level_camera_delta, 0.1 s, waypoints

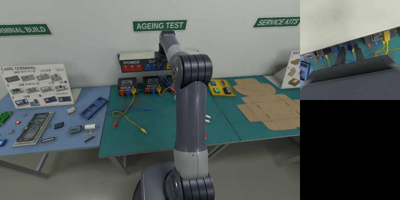R 80 419 700, -4 94 35, 99 0 11, 29. Base. Head -6 47. Camera 654, 0 73 68, 100 0 0

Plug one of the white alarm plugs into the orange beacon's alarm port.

R530480430500517500500 B500500500 E502497
